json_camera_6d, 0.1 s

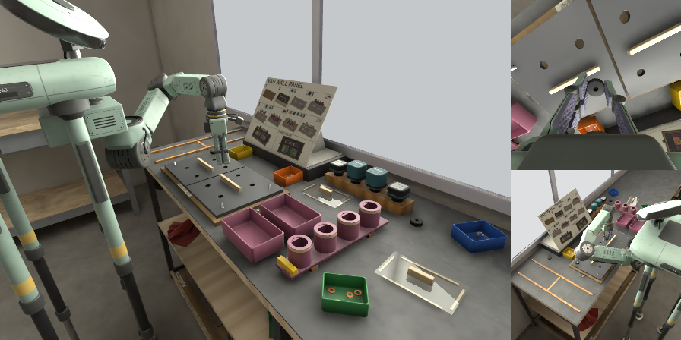R -115 -45 1075, 8 90 43, -10 -42 90, 28. Base. Camera 514, -7 -91 -42
{"arm": {"position": [-0.115, -0.045, 1.075], "rotation": [-0.992, 0.110, -0.058, -0.099, -0.418, 0.903], "gripper": 0.028}, "base": [0.000, 0.000, 0.000]}

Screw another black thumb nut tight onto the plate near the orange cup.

{"arm": {"position": [-0.114, -0.024, 1.027], "rotation": [-0.930, 0.211, -0.301, -0.360, -0.367, 0.858], "gripper": 0.022}, "base": [0.000, 0.000, 0.000]}
